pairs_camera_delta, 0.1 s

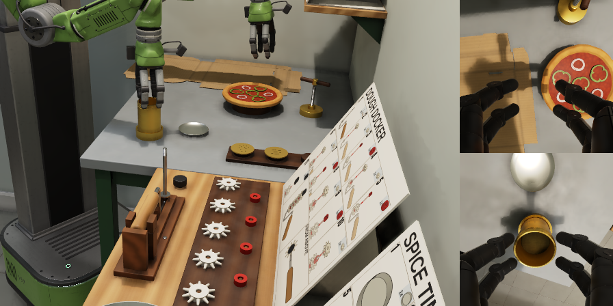R -202 -138 1314, -6 89 46, 28 46 -84, 51, tips 19 -35 146, 18 33 146, -18 33 146, -18 -34 146. L 103 -310 1589, 9 90 43, -26 44 -86, 45, tips 18 31 147, 18 -31 146, -18 -31 146, -18 31 146. Base. Camera 605, 6 -88 -46

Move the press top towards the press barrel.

R: position x=-1 y=-22 z=-17 rotation rx=+0.0 ry=+0.0 rz=+0.1 grip=+2 index index_x=+0 index_y=+2 index_z=+0 middle middle_x=+0 middle_y=+1 middle_z=+0 ring ring_x=+0 ring_y=+0 ring_z=+0 | L: position x=+14 y=+13 z=-11 rotation rx=-2.0 ry=+3.0 rz=-5.0 grip=-1 thumb thumb_x=+0 thumb_y=-1 thumb_z=+0 index index_x=+0 index_y=+0 index_z=+0 middle middle_x=+0 middle_y=+0 middle_z=+0 ring ring_x=+0 ring_y=+0 ring_z=+0 | base forward=+0 left=+0 turn_left=+0.0
